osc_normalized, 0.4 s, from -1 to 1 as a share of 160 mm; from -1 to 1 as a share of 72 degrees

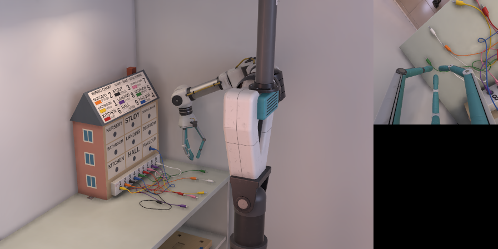R 468 -592 79, -17 -1 -98, 92 35 -17, 19, tips 0 -16 200, 14 8 200, -14 8 199. Base. Camera -472 1439 1011, 41 -85 -33, -90 -43 -1

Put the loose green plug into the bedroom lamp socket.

[-0.070, -0.070, -0.135, -0.042, 0.094, -0.227, 0.78, 0.000, 0.000, 0.000, 0.000, 0.000, 0.000, 0.000, 0.000, 0.000, 0.000, 0.000, 0.000]
